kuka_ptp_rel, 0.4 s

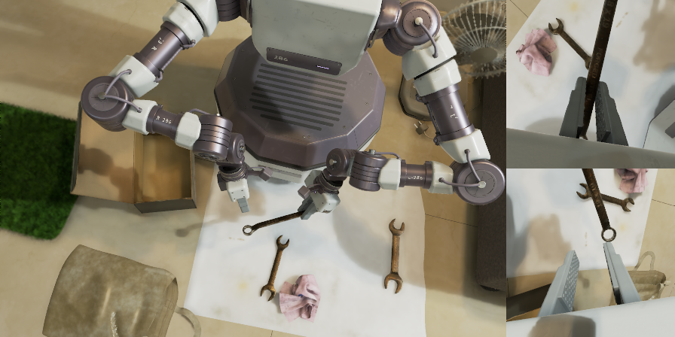R joints 81 31 -96 125 -70 -27 64, 434 -66 225, 24 25 -94, 87 38 33, 36. L joints 61 43 -99 130 -44 -57 -94, 405 94 157, 46 -29 -84, -82 -50 -27, 15. Torso joints 85. Camera 740 37 1233, -38 -10 -92, -26 97 0

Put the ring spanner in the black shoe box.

R: PTP_REL {A1 -2.15, A2 -4.03, A3 -0.95, A4 -2.31, A5 0.67, A6 -1.99, A7 2.23}
L: PTP_REL {A1 2.07, A2 -6.78, A3 -0.19, A4 -1.52, A5 -5.24, A6 0.65, A7 1.79}
L: GRIP(0.4)
